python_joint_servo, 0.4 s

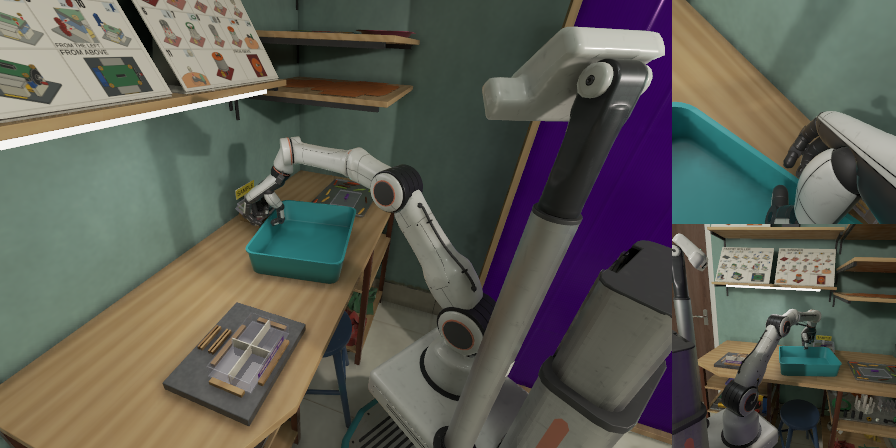R joints -9 38 58 -2 74 -62, 761 185 71, -13 -11 -99, 69 70 -17, 16, tips 24 40 155, 24 93 157, 9 61 106, -15 57 94, -30 56 85. Torso joints 316. Base. Camera -177 585 652, 69 -52 -49, -58 -81 4
arm.servo_j([-0.155, 0.672, 1.012, -0.030, 1.283, -1.090])
arm.gripper.move(0.016)
arm.move_thumb(0.024, 0.040, 0.155)
arm.move_index(0.024, 0.093, 0.157)
arm.move_middle(0.009, 0.061, 0.106)
arm.move_ring(-0.015, 0.057, 0.094)
arm.move_little(-0.030, 0.056, 0.085)
torso.move(0.316)
base.move(0.000, 0.000, 0.000)

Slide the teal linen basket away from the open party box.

arm.servo_j([-0.156, 0.668, 1.032, -0.016, 1.258, -1.089])
arm.move_middle(0.009, 0.062, 0.106)
arm.move_little(-0.030, 0.056, 0.084)
